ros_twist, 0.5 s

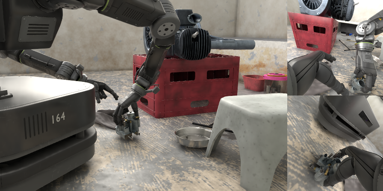R 421 -157 63, 1 0 -100, -81 59 0, 63, tips 12 -1 106, 20 71 106, 5 79 106, -8 36 47, -18 35 42. L 453 -40 134, -14 -73 -67, -98 19 -1, 81, tips 12 10 103, 20 -85 105, 5 -89 106, -8 -34 56, -18 -33 50. Camera -521 -758 409, 85 48 -21, 49 -87 0

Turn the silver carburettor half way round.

right_twist: {linear: {x: -0.003, y: 0.002, z: -0.019}, angular: {x: -0.01, y: 0.00, z: 0.41}}
right_gripper: {position: 0.047}
right_thumb: {thumb_x: 0.003, thumb_y: -0.003, thumb_z: 0.002}
right_index: {index_x: 0.000, index_y: 0.000, index_z: 0.000}
right_middle: {middle_x: 0.000, middle_y: 0.000, middle_z: 0.000}
right_ring: {ring_x: 0.000, ring_y: 0.000, ring_z: 0.000}
right_little: {little_x: 0.000, little_y: 0.000, little_z: 0.000}
left_twist: {linear: {x: 0.000, y: 0.000, z: 0.000}, angular: {x: 0.00, y: 0.00, z: 0.00}}
left_gripper: {position: 0.081}
left_thumb: {thumb_x: 0.000, thumb_y: 0.000, thumb_z: 0.000}
left_index: {index_x: 0.000, index_y: 0.000, index_z: 0.000}
left_middle: {middle_x: 0.000, middle_y: 0.000, middle_z: 0.000}
left_ring: {ring_x: 0.000, ring_y: 0.000, ring_z: 0.000}
left_little: {little_x: 0.000, little_y: 0.000, little_z: 0.000}
